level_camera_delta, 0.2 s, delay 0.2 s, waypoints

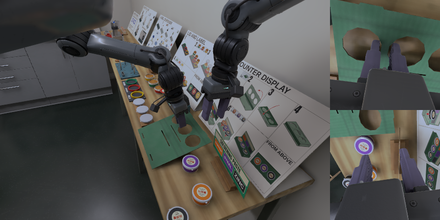R 147 377 491, -9 100 -3, 94 10 33, 45. L 59 505 608, 21 97 7, 33 0 -94, 18. Base. Camera 558, -1 59 81, 100 1 0

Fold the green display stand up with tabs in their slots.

R470500550486500539500 L485460495510500474497 B500500500
